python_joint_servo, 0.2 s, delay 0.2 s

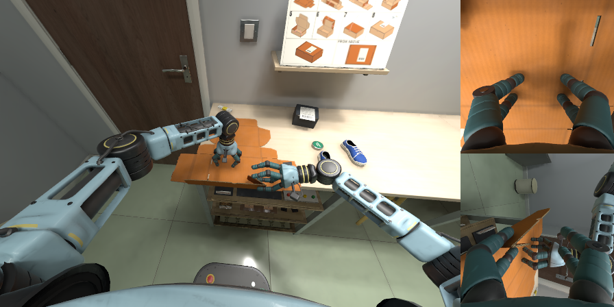R joints 26 52 -46 101 124 -53 -82, 427 -67 92, 1 95 -32, 0 32 95, 70, tips 19 -43 131, 19 43 131, -19 43 131, -19 -41 132. L joints 74 13 -89 62 77 -80 -41, 549 58 17, 1 0 -100, 1 100 0, 54, tips 19 43 131, 19 -27 130, -19 -41 131, -19 42 131. Torso joints 678. Base. Camera 128 7 574, 64 6 -76, 9 -100 0
right.servo_j([0.458, 0.900, -0.810, 1.771, 2.165, -0.927, -1.434])
right.gripper.move(0.070)
right.move_thumb(0.019, -0.043, 0.131)
right.move_index(0.019, 0.043, 0.131)
right.move_middle(-0.019, 0.043, 0.131)
right.move_ring(-0.019, -0.041, 0.132)
left.servo_j([1.300, 0.220, -1.558, 1.074, 1.352, -1.401, -0.713])
left.gripper.move(0.054)
left.move_thumb(0.019, 0.043, 0.131)
left.move_index(0.019, -0.027, 0.130)
left.move_middle(-0.019, -0.041, 0.131)
left.move_ring(-0.019, 0.042, 0.131)
torso.move(0.678)
base.move(0.000, 0.000, 0.000)

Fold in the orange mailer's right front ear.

right.servo_j([0.483, 0.887, -0.785, 1.711, 2.196, -0.984, -1.451])
right.gripper.move(0.069)
right.move_thumb(0.018, -0.042, 0.132)
right.move_ring(-0.019, -0.040, 0.131)
left.servo_j([1.287, 0.212, -1.562, 1.059, 1.351, -1.387, -0.719])
left.gripper.move(0.066)
left.move_thumb(0.019, 0.042, 0.131)
left.move_index(0.019, -0.041, 0.131)
left.move_middle(-0.019, -0.040, 0.131)
left.move_ring(-0.019, 0.041, 0.131)
